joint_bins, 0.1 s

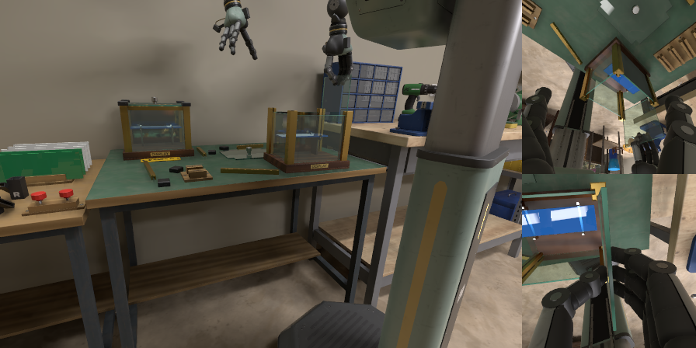R joints 130 35 -123 142 -66 18 -61, 338 -190 1087, -4 -10 -99, -33 -94 11, 0, tips 0 -8 144, 23 7 146, 0 7 146, -23 7 147. L joints 127 2 -140 71 -52 66 -88, 578 51 1171, -27 -12 -95, 36 -93 2, 126, tips 0 76 145, 23 -102 129, 0 -74 147, -23 -102 130. Torso joints 825. Base. Camera -238 667 1027, 72 -63 -29, -65 -76 3

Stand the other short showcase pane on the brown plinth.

118 125 124 126 130 116 128 0 128 128 128 128 128 128 128 128 128 128 128 128 128 128 128 128 128 128 128 255 128 128 128 128 128 128 128 128 128 128 128 128 128 128 128 128
